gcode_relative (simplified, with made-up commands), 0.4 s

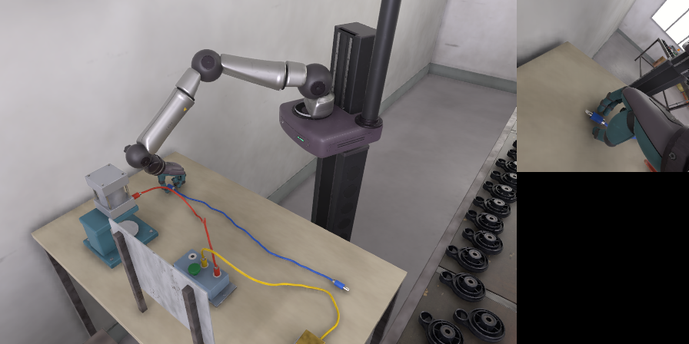R 559 -119 15, 2 -5 -100, -91 -41 0, 30, tips 15 24 124, 24 69 125, 6 69 125, -10 40 66, -21 39 60. Base. Camera 736 955 861, -35 -72 -60, -90 45 -1

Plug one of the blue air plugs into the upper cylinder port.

G91 G1 X-1.4 Y0.2 Z0.7 A0.0 B0.0 C0.0 S19.7
M100 (thumb) -0.6 5.4 0.1
M100 (index) 0.1 -7.4 0.1
M100 (middle) 0.0 -6.7 -0.5
